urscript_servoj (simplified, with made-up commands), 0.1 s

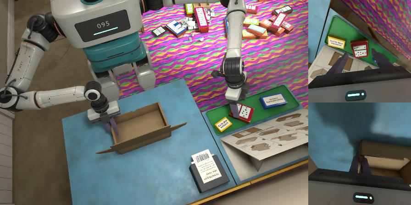R joints 76 37 -93 119 -127 83 -96, 454 -116 35, 37 0 -93, -2 100 -1, 9. L joints 105 63 -120 93 -106 68 79, 537 465 74, 26 26 -93, -71 71 0, 94. Torso joints 341. Base. Camera 811 48 917, -45 6 -89, 30 95 -9
right: servoj([1.3324, 0.6398, -1.6244, 2.0760, -2.2179, 1.4566, -1.6781])
right: rq_move(237)
left: servoj([1.8347, 1.1038, -2.0862, 1.6172, -1.8476, 1.1905, 1.3810])
left: rq_move(68)
set_torso([0.341])
set_base([0.000, 0.000, 0.0000])

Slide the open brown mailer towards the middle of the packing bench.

right: servoj([1.3326, 0.6382, -1.6249, 2.0749, -2.2179, 1.4588, -1.6774])
right: rq_move(239)
left: servoj([1.8335, 1.1029, -2.0866, 1.6175, -1.8502, 1.1896, 1.3816])
set_base([0.000, 0.000, -0.0001])
